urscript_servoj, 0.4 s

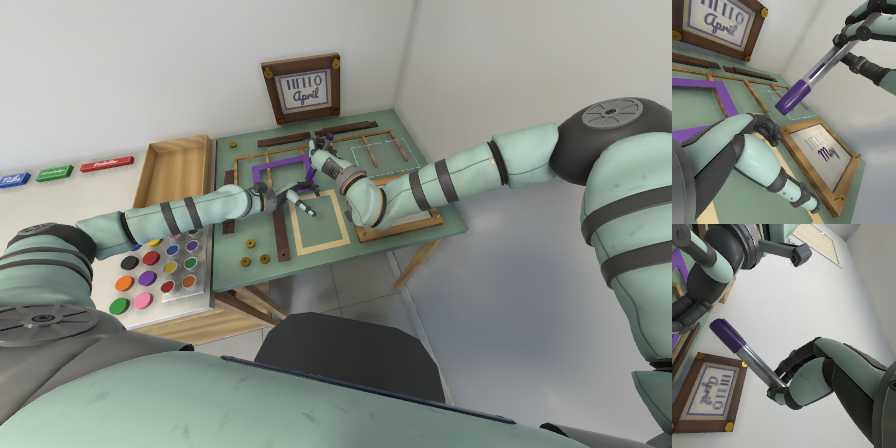R joints 98 25 -109 103 -10 -77 97, 521 120 216, 95 20 -25, -6 88 47, 12, tips 12 26 104, 18 51 105, 3 51 105. L joints 32 63 -54 105 121 -12 32, 462 136 83, -9 -95 -30, -97 1 23, 67, tips 13 11 103, 19 -67 88, 4 -71 94. Torso joints 260. Base. Head 10 53. Camera 120 15 570, 50 11 -86, 18 -98 -2
servoj([1.7056, 0.4408, -1.9060, 1.8033, -0.1773, -1.3436, 1.6872]) # right
rq_move(216) # right
set_thumb([0.012, 0.026, 0.104]) # right
set_index([0.018, 0.051, 0.105]) # right
set_middle([0.003, 0.051, 0.105]) # right
servoj([0.5653, 1.1054, -0.9391, 1.8399, 2.1081, -0.2022, 0.5538]) # left
rq_move(42) # left
set_thumb([0.013, 0.011, 0.103]) # left
set_index([0.019, -0.067, 0.088]) # left
set_middle([0.004, -0.071, 0.094]) # left
set_torso([0.260])
set_base([0.000, 0.000, 0.0000])
set_head([0.1801, 0.9320])

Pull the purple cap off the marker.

servoj([1.8376, 0.4346, -2.0287, 1.7606, -0.3844, -1.1125, 1.7320]) # right
rq_move(255) # right
set_thumb([0.014, 0.039, 0.100]) # right
set_index([0.017, 0.044, 0.103]) # right
set_middle([0.003, 0.043, 0.101]) # right
servoj([0.4803, 0.9945, -0.8475, 1.7945, 2.1723, -0.2188, 0.5241]) # left
set_thumb([0.013, 0.010, 0.103]) # left
set_base([0.000, 0.000, 0.0003])
